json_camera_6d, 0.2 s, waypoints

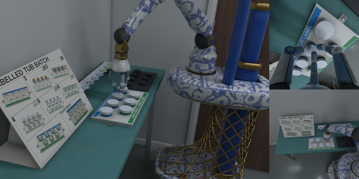R -72 -8 1298, -6 91 40, 97 15 -20, 18, tips 0 -18 146, 14 9 145, -14 8 145. Base. Camera 578, 6 -91 -40
{"arm": {"position": [-0.072, -0.008, 1.298], "rotation": [0.241, -0.374, 0.895, 0.968, 0.153, -0.197], "gripper": 0.018, "thumb": [0.000, -0.018, 0.146], "index": [0.014, 0.009, 0.145], "middle": [-0.014, 0.008, 0.145]}, "base": [0.000, 0.000, 0.000]}

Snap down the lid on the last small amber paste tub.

{"arm": {"position": [-0.062, -0.024, 1.338], "rotation": [0.233, -0.376, 0.897, 0.970, 0.150, -0.189], "gripper": 0.026, "thumb": [0.000, -0.021, 0.147], "index": [0.018, 0.011, 0.147], "middle": [-0.018, 0.010, 0.147]}, "base": [0.000, 0.000, 0.000]}
